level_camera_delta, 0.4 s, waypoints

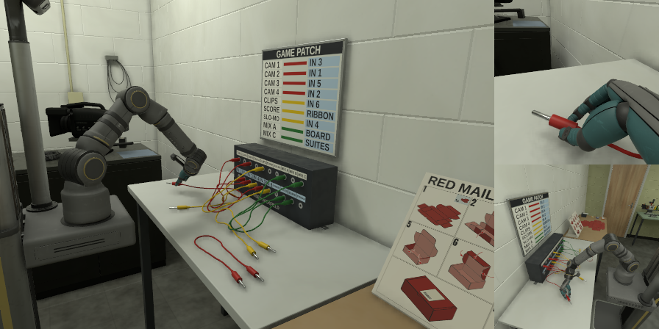R -288 420 1374, -61 78 14, 24 1 97, 3, tips 14 28 104, 13 49 105, 5 37 53. Base. Camera 459, 0 24 97, 100 -1 0

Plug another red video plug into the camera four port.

R539430484493543499497t500509497i501491497m500500500 B500500500
